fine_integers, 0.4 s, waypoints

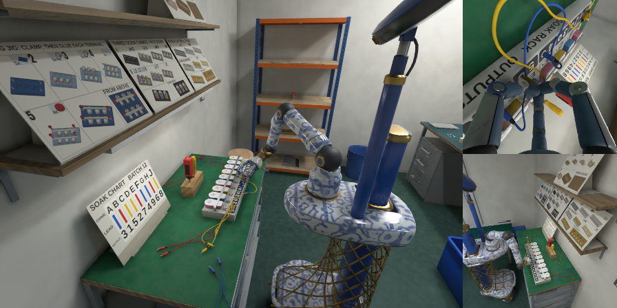R 481 -217 82, 57 66 -48, 38 30 87, 0, tips 0 -8 131, 8 2 135, -8 2 135. Base. Camera 251 1033 837, 21 -88 -43, -97 -23 0
48141,-21715,8154,9643,22696,13871,32,0,-814,13106,767,209,13482,-811,218,13486,0,0,0

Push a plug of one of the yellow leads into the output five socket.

48054,-21720,7783,9655,22698,13856,0,0,-474,12852,-627,-355,12444,584,-268,12439,-3,4,0
